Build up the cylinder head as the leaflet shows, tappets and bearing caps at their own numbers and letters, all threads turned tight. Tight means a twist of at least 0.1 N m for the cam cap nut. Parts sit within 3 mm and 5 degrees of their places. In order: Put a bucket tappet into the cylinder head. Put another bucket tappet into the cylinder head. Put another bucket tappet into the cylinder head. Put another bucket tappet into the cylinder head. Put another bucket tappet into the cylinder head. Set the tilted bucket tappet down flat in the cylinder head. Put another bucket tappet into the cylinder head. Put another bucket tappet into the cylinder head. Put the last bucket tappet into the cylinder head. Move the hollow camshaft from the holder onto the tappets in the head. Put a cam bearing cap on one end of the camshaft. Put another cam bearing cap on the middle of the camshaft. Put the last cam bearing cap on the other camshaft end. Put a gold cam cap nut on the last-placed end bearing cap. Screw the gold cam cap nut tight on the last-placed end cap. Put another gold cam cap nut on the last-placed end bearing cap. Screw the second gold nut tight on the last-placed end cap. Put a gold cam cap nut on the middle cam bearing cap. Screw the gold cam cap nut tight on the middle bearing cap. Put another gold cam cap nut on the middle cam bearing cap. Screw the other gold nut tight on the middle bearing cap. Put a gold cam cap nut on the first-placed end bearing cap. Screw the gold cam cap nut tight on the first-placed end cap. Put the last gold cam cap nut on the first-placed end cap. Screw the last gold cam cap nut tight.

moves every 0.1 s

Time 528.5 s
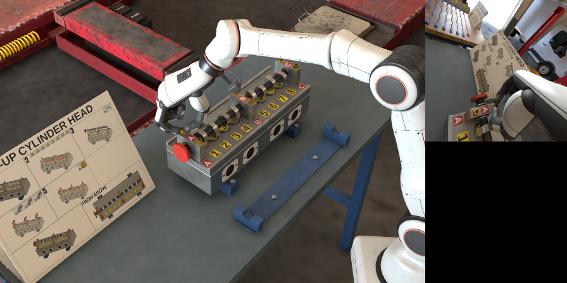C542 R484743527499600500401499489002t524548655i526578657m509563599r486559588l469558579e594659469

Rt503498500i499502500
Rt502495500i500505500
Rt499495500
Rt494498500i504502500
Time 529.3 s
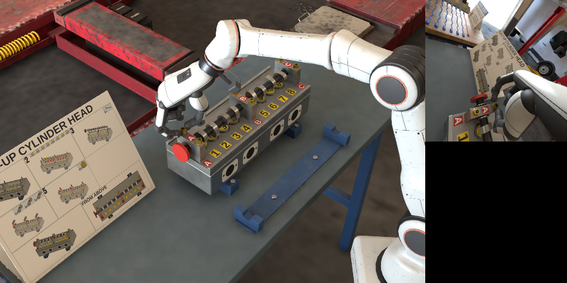C542 R484743526500600500401500489000t512549654i538578657m509563599r486559588l469558579e594659469

Rt504508499i496492498
Rt506508498i495491497
Rt506506499i496495498
Rt507505498
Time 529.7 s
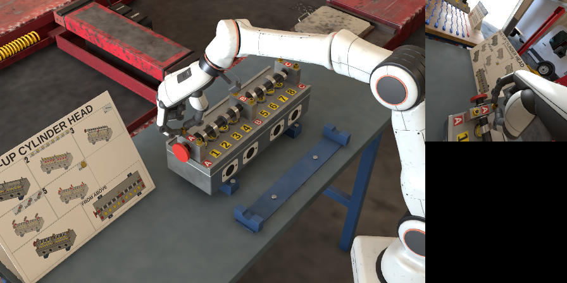C542 R484743526499600500401499489000t514551655i535575657m509563599r486559588l469558579e594659469

Rt508505498i496495497
Rt508505497i496495496
Rt508506496i496495496
Rt508506496i496495496
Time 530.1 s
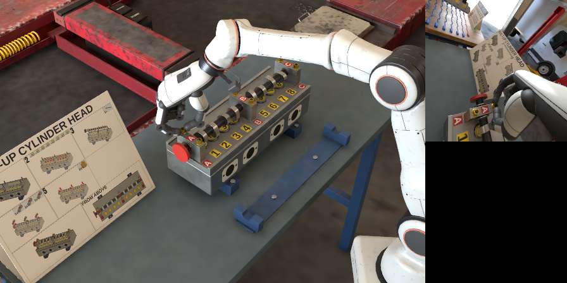C542 R484743527500600500401499489000t519549655i531577657m509563599r486559588l469558579e594659469

Rt508506496i496494496
Rt508507496
hold
Rt502499500i498501500
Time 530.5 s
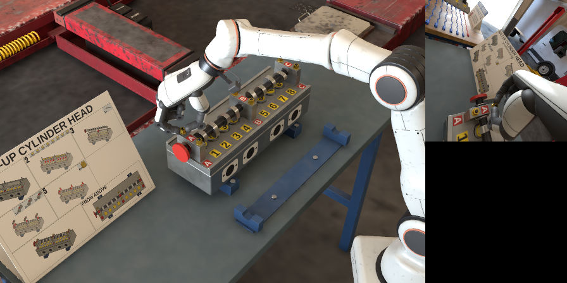C542 R484743527499600500401499489002t525548655i527578657m509563599r486559588l469558579e594659470

Rt501496500i498504500
Ri499505500
Rt497497500i503503500
Rt492500500i508500500
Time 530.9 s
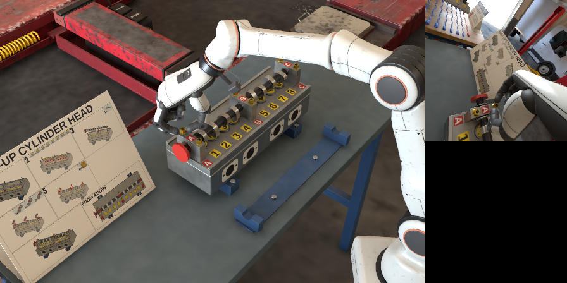C542 R484743526500600500401500489008t524544655i528583657m509563599r486559588l469558579e594659469

Rt488503500i511497500
Rt489505499i509495499
Rt495506499i503494499
Rt502508499i498493498
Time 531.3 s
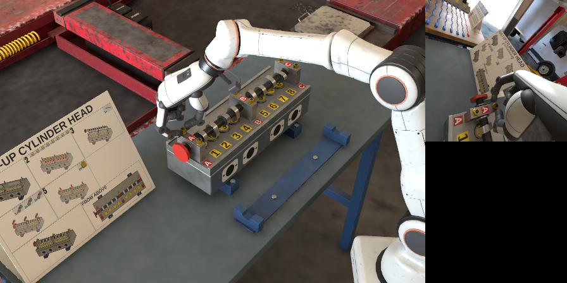C542 R484743526500600500401500489001t512549654i538578657m509563599r486559588l469558579e594659469

Rt506509498i495492497
Rt507506499i496494498
hold
Rt507505498i496495497
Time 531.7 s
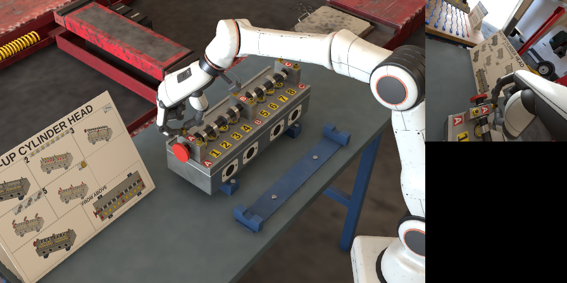C542 R484743527499600500401499489000t515551655i536576657m509563599r486559588l469558579e594659469

Rt507505497i495495496
Rt508505496i495495496
Rt508506496i496494496
Rt507507496i496494496
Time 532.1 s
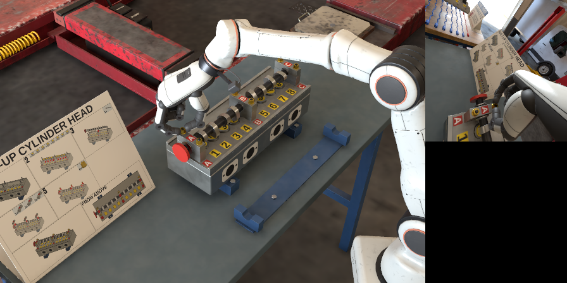C542 R484743527499600500401499489001t521548655i530578657m509563599r486559588l469558579e594659469

Rt507507496
hold
Rt503500500i499500500
Rt501497500i499503500
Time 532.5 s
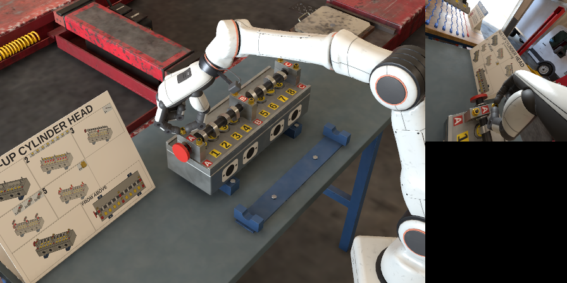C542 R484743527499600500401499489003t525547655i526579657m509563599r486559588l469558579e594659469

Rt501495500i499505500
Rt499496500i501504500
Rt494499500i506501500
Rt489503500i510498500
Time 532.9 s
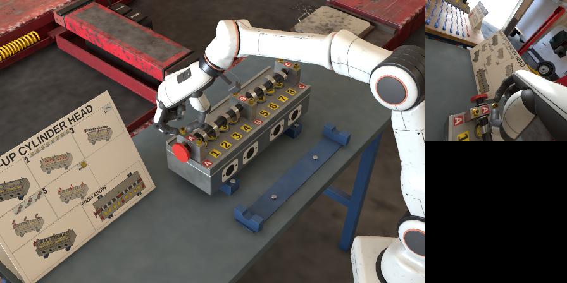C542 R484743526500600500401500489008t521544655i530583657m509563599r486559588l469558579e594659469

Rt488505500i510495500
Rt493506499i506495499
Rt499507499i500494498
Rt505508498i496492497
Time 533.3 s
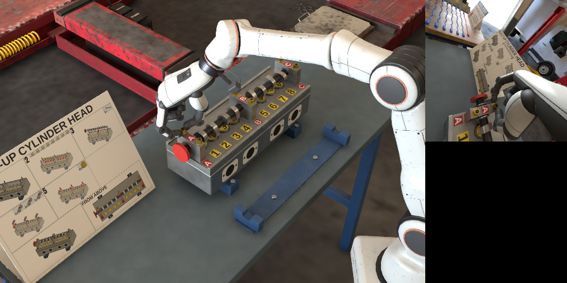C542 R484743526500600500401500489000t513551654i537576656m509563599r486559588l469558579e594659469

Rt506508498i495492497
Rt506506499
R501500499t507505498i496495497
Rt508505497i496495497
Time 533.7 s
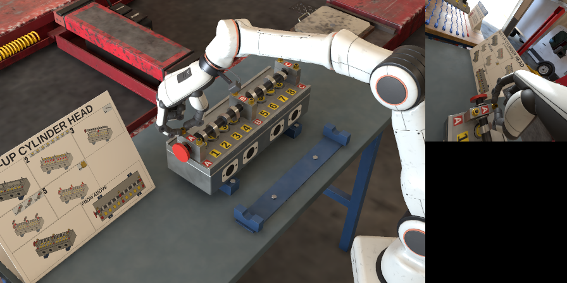C542 R484743527499600500401499489000t515551655i535576657m509563599r486559588l469558579e594659469

Rt508505497i495495497
Rt508506497i495495497
Rt508506496i496495496
Rt507507496i496494496
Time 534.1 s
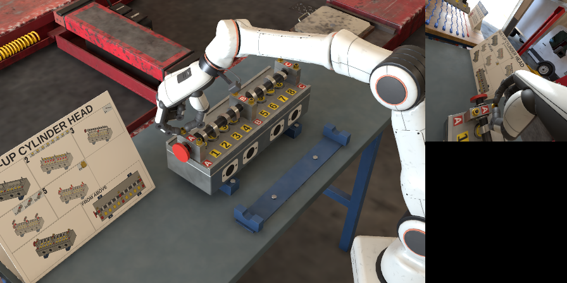C542 R484743527499600500401499489001t522549655i529578657m509563599r486559588l469558579e594659469

Rt507507497
hold
Rt503498500i500502500
Rt502496500i500505500
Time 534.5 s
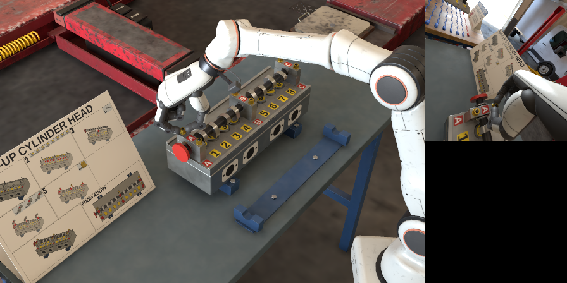C542 R485743526500600500401500489003t526547655i526579657m509563599r486559588l469558579e594659469

Rt500495500
Rt495497500i503503500
Rt490501500i508499500
Rt488504500i511496500
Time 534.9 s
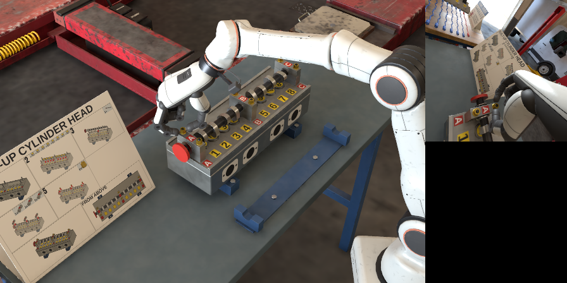C542 R485743526500600500401500489007t518545655i532582657m509563599r486559588l469558579e594659469

Rt491506500i508494500
Rt497506499i502494499
Rt503508498i497493498
Rt506509498i495492497
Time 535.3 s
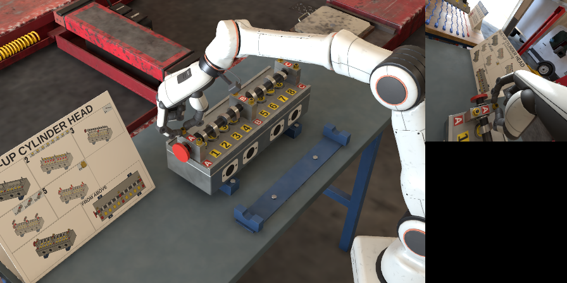C542 R485743526500600500401500489000t513551654i536575656m509563599r486559588l469558579e594659469

Rt507506499
hold
Rt507505498i496495497
Rt507505497i495495496
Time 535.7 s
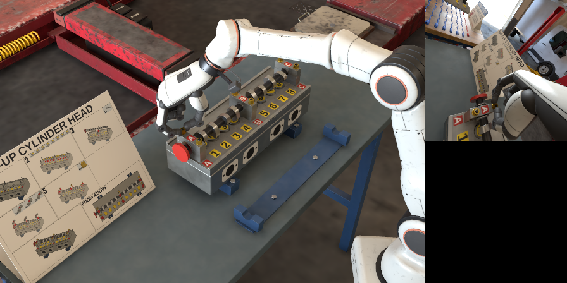C542 R484743527499600500401499489000t516550655i534576658m509563599r486559588l469558579e594659469

Rt508505497i495495496
Rt508506496i496495496
Rt508506496i496494496
Rt508507496
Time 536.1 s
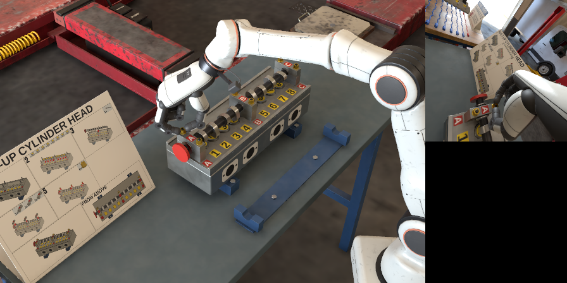C542 R484743527499600500401499489002t522548655i527579658m509563599r486559588l469558579e594659469

hold
Rt503500499i500501499
Rt502497500i500504500
Rt501495500i499505500
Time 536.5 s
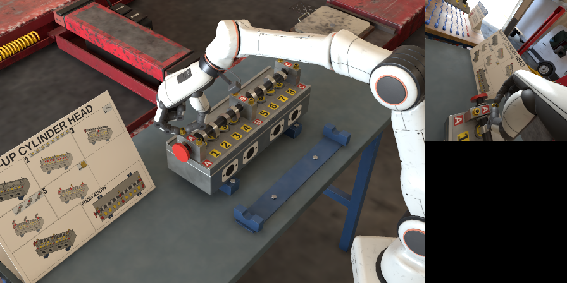C542 R485743526500600499401499489005t526546655i526581657m509563599r486559588l469558579e594659469

Rt497496500i501503500
Rt492499500i506500500
Rt488503500i510497500
Rt489505500i511495500
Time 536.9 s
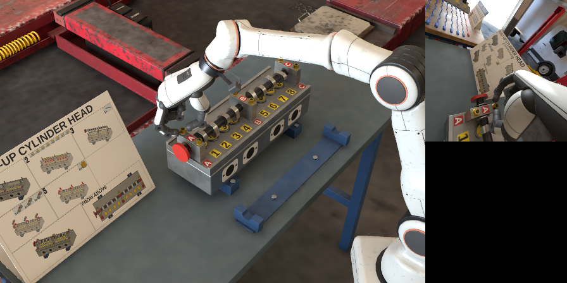C542 R485743526500600500401500489006t516546655i535581657m509563599r486559588l469558579e594659469

Rt494506499i505495499
Rt501507499i499493498
Rt505509498i495492497
Rt506508498i495492497
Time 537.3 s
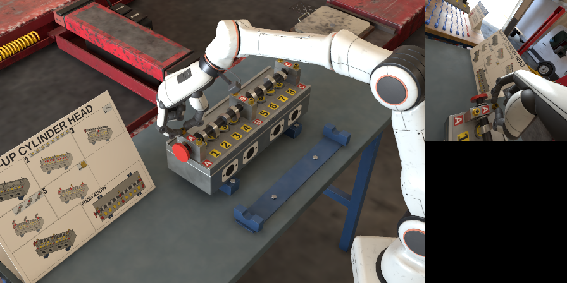C542 R485743526500600500401499489000t513551654i536575657m509563599r486559588l469558579e594659469

Rt507506499i496494498
Rt507505498i496494497
Rt508505497i496495496
Rt508505497i496495496
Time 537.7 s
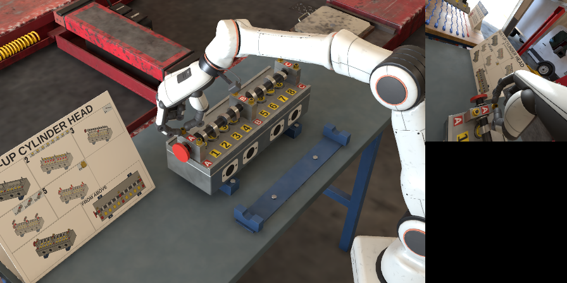C542 R484743526499600500401499489000t517549655i533577658m509563599r486559588l469558579e594659469

Rt508506496i496495496
Rt508507496i496494496
Rt507507496i496494496
Rt506507497
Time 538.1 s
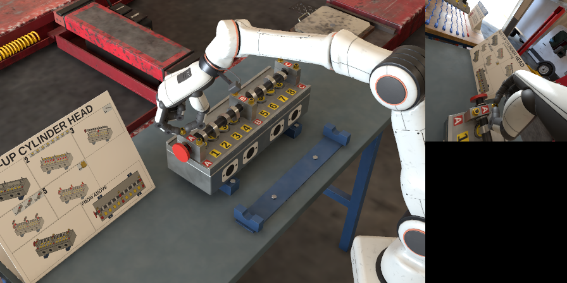C542 R484743527499600500401499489001t524548655i527579657m509563599r486559588l469558579e594659469

hold
Rt502498500i500502500
Rt501495500i499505500
Rt499495500i500505500
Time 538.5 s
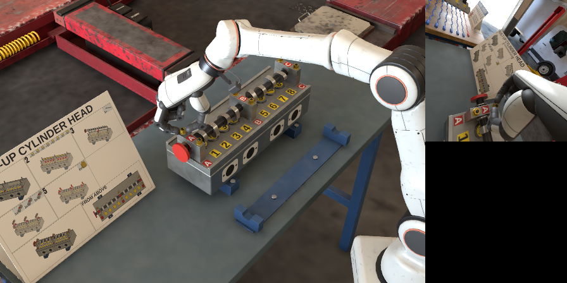C542 R485743526500600500401499489007t526545655i526582657m509563599r486559588l469558579e594659469

Rt494498500i504502500
Rt489502500i509498500
Rt488505500i511495500
Rt492505499i507495499
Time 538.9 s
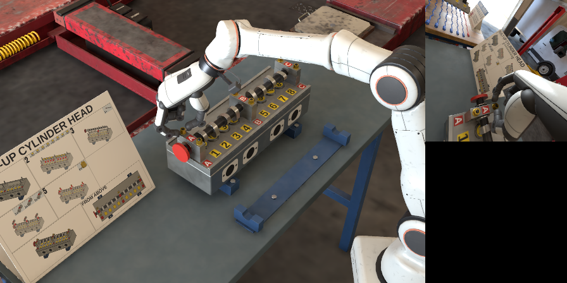C542 R485743526500600500401500489005t515546655i535581657m509563599r486559588l469558579e594659469

Rt499506499i502494499
Rt504508499i497492498
Rt506509498i495491497
Rt507506499i496495498
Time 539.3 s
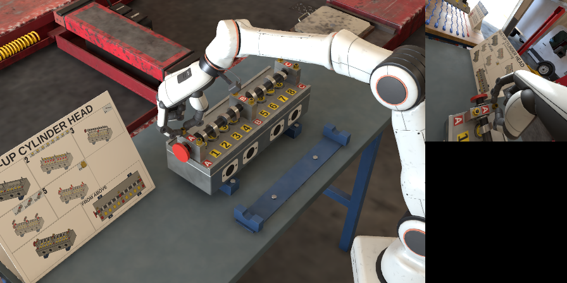C542 R485743526499600500401499489000t514552655i536575657m509563599r486559588l469558579e594659469

Rt507505498i496495497
Rt507505497i495495496
Rt507505497i495495496
Rt507506497
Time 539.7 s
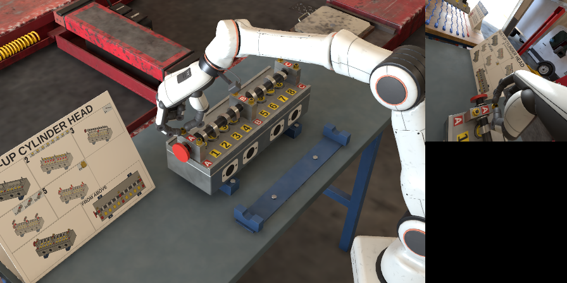C542 R484743526500600500401499489000t518549655i532577658m509563599r486559588l469558579e594659469

Rt507506496i496495496
Rt508506496i496494496
hold
Rt506507497
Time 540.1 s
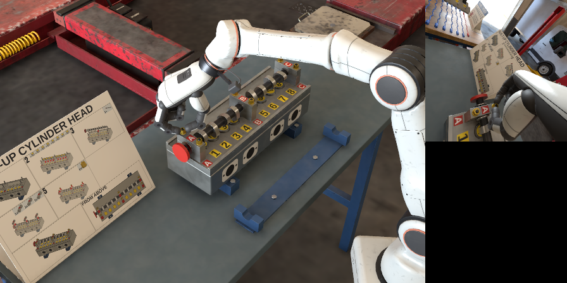C542 R484743526499600500401499489002t524548654i526578657m509563599r486559588l469558579e594659469

Rt503499500i500501500
Rt502496500i499504500
Rt501495500i499505500
Rt496497500i502503500
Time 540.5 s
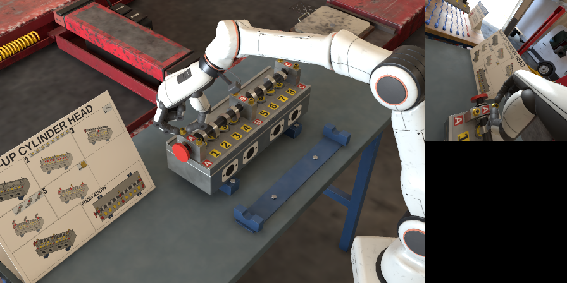C542 R485743526500600500401500489008t526544655i526583657m509563599r486559588l469558579e594659469

Rt492500500i508500500
Rt488504500i511497500
Rt490505500i510495500
Rt496506499i504494499
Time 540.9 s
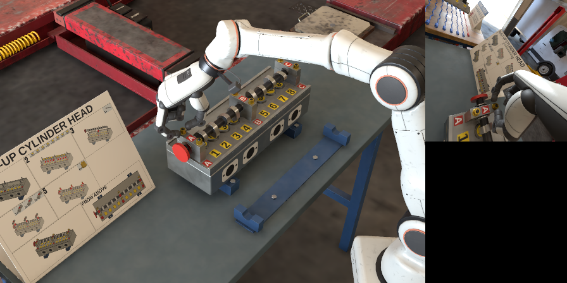C542 R485743526500600500401500489002t512548654i538579657m509563599r486559588l469558579e594659469

Rt502507499i498493498
Rt505509498i494492497
Rt506506499
Rt506506498
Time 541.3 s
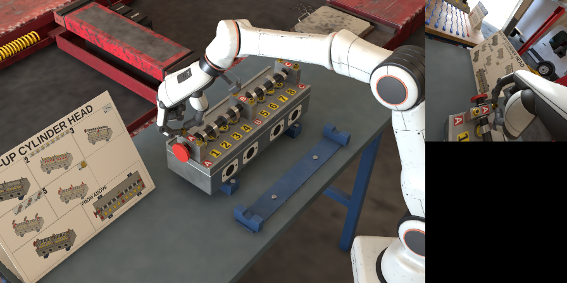C542 R485743526499600500401499489000t514551655i535575657m509563599r486559588l469558579e594659469

Rt507505498i497495497
Rt507505497i496495496
Rt507505497i495495496
Rt507506497i495495496
